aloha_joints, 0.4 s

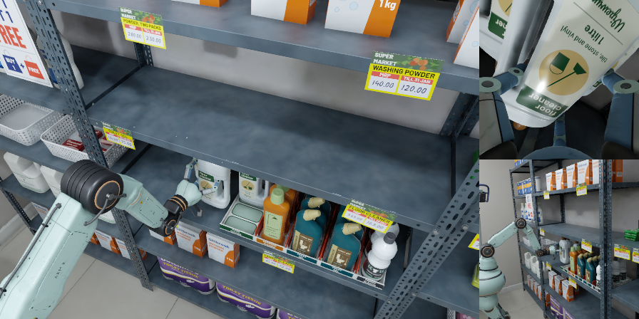R joints 7 46 109 -1 -70 -90, 703 -86 179, 99 -10 0, 10 99 -1, 100, tips 0 -60 145, 47 34 146, -47 29 147. Torso joints 313. Base. Camera -35 -556 1071, 66 30 -69, 42 -91 0
[0.127, 0.797, 1.910, -0.026, -1.219, -1.565, 0.70, 0.000, -0.060, 0.145, 0.047, 0.034, 0.146, -0.047, 0.029, 0.147, 0.313, 0.000, 0.000, 0.000]

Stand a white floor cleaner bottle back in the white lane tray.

[0.305, 0.773, 1.921, -0.232, -1.221, -1.498, 0.60, 0.000, -0.030, 0.142, 0.041, 0.023, 0.146, -0.039, 0.007, 0.145, 0.313, 0.000, 0.000, 0.000]
